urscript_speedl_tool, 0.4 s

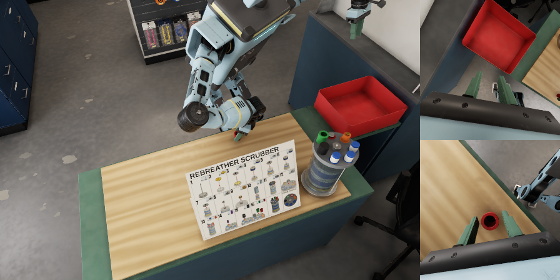R 85 1037 862, -34 94 6, 19 0 98, 52. L 635 711 1162, 16 97 -20, -77 0 -63, 36. Base. Camera 1084, -4 78 62, 100 5 0

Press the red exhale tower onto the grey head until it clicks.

speedl(in_tool([0.000, 0.000, 0.000, 0.00, 0.00, 0.00]), a=5) # right
rq_move(191) # right
speedl(in_tool([0.000, 0.000, 0.000, 0.00, 0.00, 0.00]), a=5) # left
rq_move(172) # left
set_base([0.000, 0.000, 0.000])
